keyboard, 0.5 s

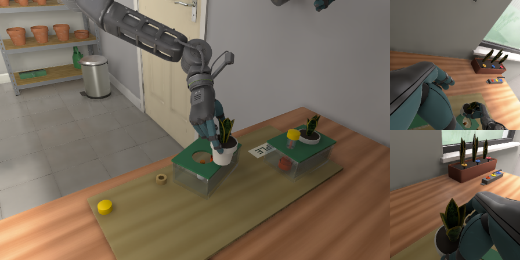R 85 373 546, 50 84 -20, -35 -1 -94, 40, tips 14 9 124, 15 83 125, 6 45 63, -11 42 56. L 260 53 741, -79 57 -24, -46 -27 85, 96, tips 15 12 123, 21 -106 124, 4 -106 125, -13 -107 122. Camera 541, 2 54 84, 100 -4 0

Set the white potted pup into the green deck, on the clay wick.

R> a39 w31 e2 x16
